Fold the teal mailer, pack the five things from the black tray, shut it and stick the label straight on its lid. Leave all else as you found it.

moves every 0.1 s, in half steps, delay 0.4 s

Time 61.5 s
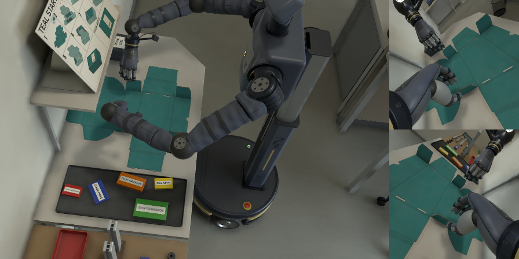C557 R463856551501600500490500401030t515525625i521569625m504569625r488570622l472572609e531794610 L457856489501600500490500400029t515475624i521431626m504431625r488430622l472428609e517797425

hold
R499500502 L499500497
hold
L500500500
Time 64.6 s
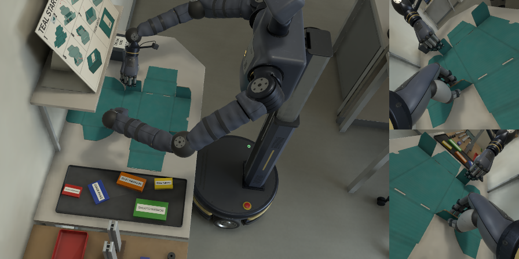C557 R463869551501600500490500401009t515535624i521559625m504558626r488558622l472561609e531799605 L457868489500600500490500401008t515466624i521444625m504442625r488442622l472441610e518802430

Rt501508497i500498498m500499498r500498499 Lt500493497i500505498m500500499
Rt501513495i500496498m500498498r500497499 Lt501487495i499507497m500501498r500502499
Rt502516494i500495498m500497498 Lt501485495m500503499r501503499
R507500516m500496498 L507500516i499507497
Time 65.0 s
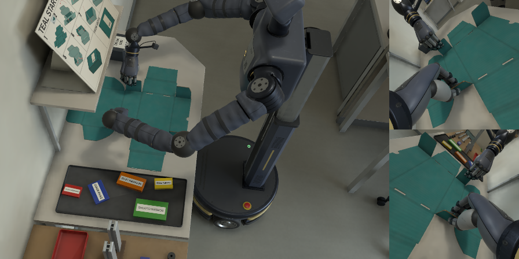C557 R463868551500600500490500401001t515537625i521553626m504553626r487552622l472555609e531799605 L457868489500600500490500401001t515464625i521448626m504448626r487448622l472446610e518802430

R516500544i499495498r501496498 L517500542r501503499e498500508
R522500564t501514495 L526500562r500504498e496502514
R524500570 L526500569e499506518
R523498567499500502500 L526492566e494502518
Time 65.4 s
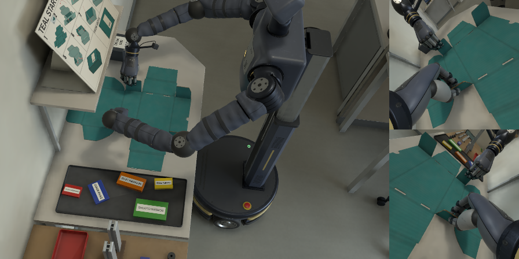C557 R463869551500600500490500401000t515539624i521552625m504553625r487552622l472550609e531799605 L457868489500600500490500401000t515463624i520449625m504448624r487450622l472451610e518802430

R521498559497500501500 L523478560496498500500
R516500540496500500500 L515450549490498501500
R507500516493500500500 L508416533485498502500
R499500497491500499500 L503396523478500501500
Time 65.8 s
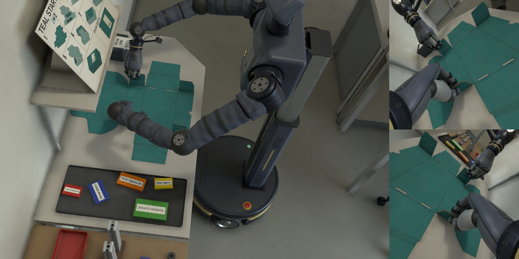C557 R467869563500600500490500400000t515539624i521552624m504553625r487552622l472550609e537798614 L461868501500600500489500401000t515463624i520449625m504449625r487450622l472451610e518803433

R498504485491500499500 L500394519476500502500
R498506468488500500500 L501396522476500502500
R496508456487500502500 L501394526473500503500e465428540
R496510437487502502500 L503396530470500503500e466424554
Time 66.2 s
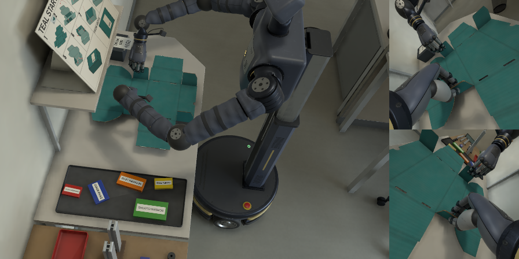C557 R471868571499600496491496401000t515539624i520552624m504553625r487552622l472550609e541798619 L465858511499600492490492401000t515463624i520449625m504449625r487450622l472451610e514798435

R494512420486502501500 L504400533468498502500e471426569
R494514408487500499500 L502414532468498502500i500506498r502505498e478428573
R493514405488500500500 L502436529470500503500e486440571
R497510447 L501474514486500501500e495474536
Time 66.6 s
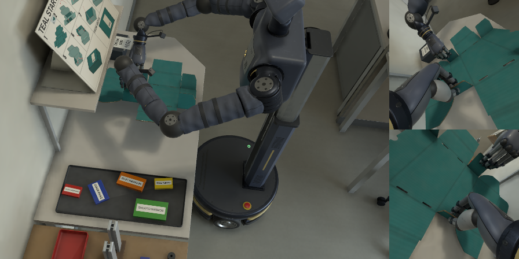C557 R470868565498599488491488401000t515539624i520552624m504552625r487551622l472550609e541801617 L465835515497596474490473404000t515463624i520449625m504449625r487450622l472451610e506784441

R504502525503500499500m501497499r501498499 L498516492508500498500e504518481
R509498580513500498500 L496554475525500496500e510550443
R509496591515502498500 L497578470532498498500e519566430
R509496580515502498500 L498590468532498498500e524568433
